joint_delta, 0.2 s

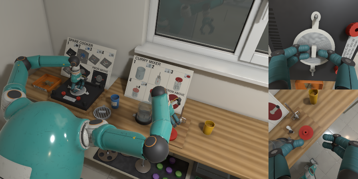R joints 99 138 -60 128 -86 77 -22, 381 -521 200, 33 -33 -88, -71 -70 0, 45, tips 0 -32 130, 12 31 131, -12 30 131. L joints 110 64 -71 103 -87 90 -119, 527 162 53, 1 0 -100, -100 4 -1, 19, tips 0 19 129, 12 -17 131, -12 -17 130. Torso joints 336. Base. Camera -462 -585 1043, 74 25 -63, 36 -93 6

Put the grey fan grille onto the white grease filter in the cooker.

R500500500500500500500499t500500500i500499500m500500500 L502500501500502502500504t500502500i500497500m500497500 B500500500
